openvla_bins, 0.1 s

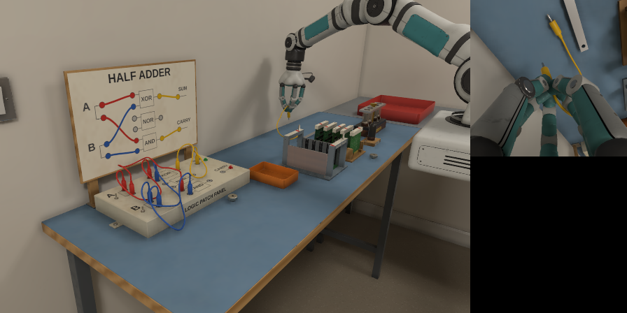R 220 -199 1442, -6 96 28, -46 22 -86, 7, tips 0 -8 149, 5 1 143, 7 10 149, -7 11 149, -6 1 144. Base. Camera 440, 1 -94 -35

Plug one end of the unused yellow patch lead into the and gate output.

129 112 122 133 128 128 0 128 128 128 128 128 128 128 128 128 128 128 128 128 128 128 128 128 128
